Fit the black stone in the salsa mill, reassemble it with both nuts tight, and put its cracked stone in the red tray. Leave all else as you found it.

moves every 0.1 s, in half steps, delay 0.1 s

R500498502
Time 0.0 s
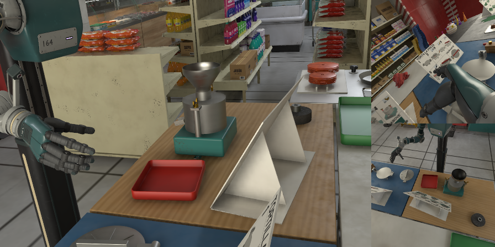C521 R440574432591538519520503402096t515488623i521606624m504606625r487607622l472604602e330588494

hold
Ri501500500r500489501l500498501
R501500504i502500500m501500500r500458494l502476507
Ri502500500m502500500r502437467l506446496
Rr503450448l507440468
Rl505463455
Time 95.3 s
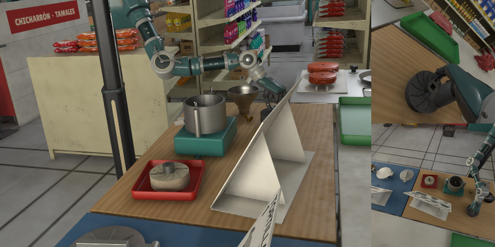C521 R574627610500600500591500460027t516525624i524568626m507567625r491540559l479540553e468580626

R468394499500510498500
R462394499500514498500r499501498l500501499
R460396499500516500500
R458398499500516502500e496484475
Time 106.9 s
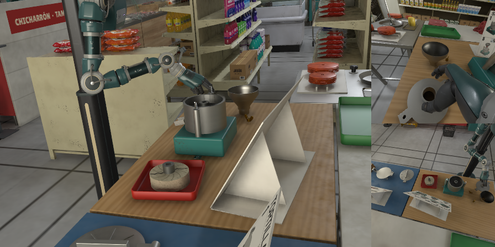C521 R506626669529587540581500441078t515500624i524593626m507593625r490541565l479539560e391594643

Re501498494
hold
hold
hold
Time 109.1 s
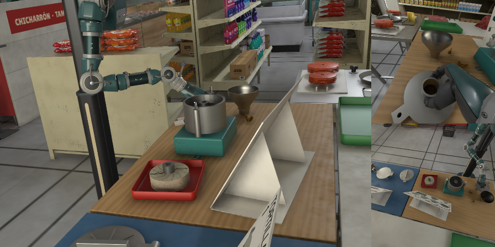C521 R506639668530587540581500441050t515513625i524579626m507579626r490541565l479539560e391594643

Rt501521496i499492498m499491497r500500498l500500498
Rt503536490i498485496m499484494r500500497l501500497
Rt503539488i498482496m500482494
Rt503540487i498478495m500478493r500500497l501501497
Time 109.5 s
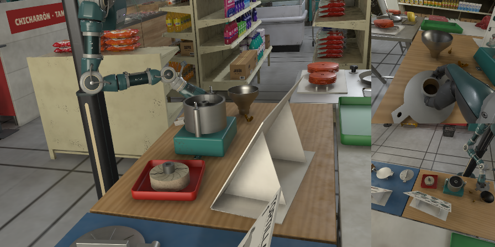C521 R506639668530587540581500441047t515516624i524579625m506578625r490541563l479539557e391594643

R500490502r500500497
R500472502l500500498
R500446500500502498500r500500497l500500498
R499422496500506500500
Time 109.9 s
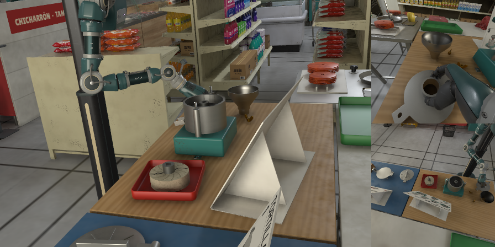C521 R506636668529587540581500441047t514516624i525578625m507578625r490541560l479540555e391594643

R497406491500510500500t506540487r500501497l500501498e506502499
R499398484500512500500e513502498
R497398469498514500500e517502497
R497402459498516500500r499501499l500501499e521502495
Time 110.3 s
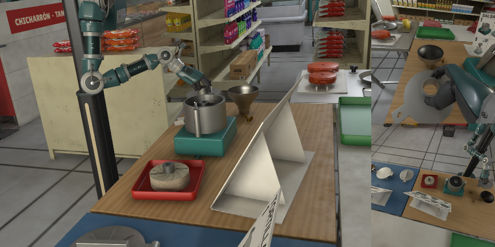C521 R506616665532587538576500435047t515516625i525578625m507578625r490541557l479541552e392594643

R499408447500518500500e526502492
R499416437500520500500e529500487
R498424429500522500500e532500481
R497434420500522500500e529498474
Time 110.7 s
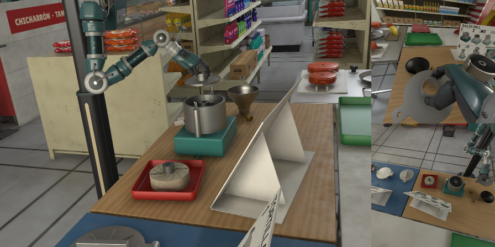C521 R505598652537587533566500424047t515516625i525578625m507578625r490542556l478542552e397595641

R496442414500522500500
R495448410498522500500
R496458408498522500500
R496464406498522500500
